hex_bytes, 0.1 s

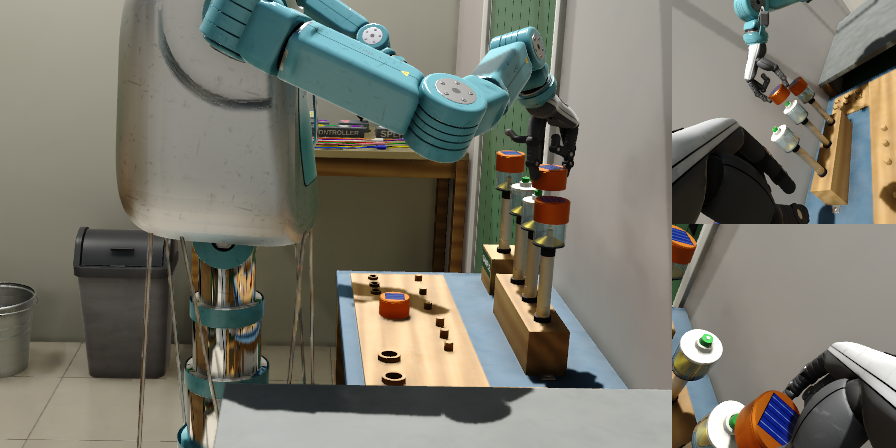R 363 336 1643, 0 100 0, 85 0 52, 33, tips 15 14 124, 15 79 125, 6 44 63. L 167 340 1948, 17 97 -20, -62 26 74, 6, tips 15 -32 124, 16 -62 126, 6 -43 74. Base. Camera 1404, 1 26 97, 100 -3 0

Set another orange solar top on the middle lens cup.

8627FA835800800800D06800800800800800800800800800800800800800800800F09800800800800800800800800800800800800
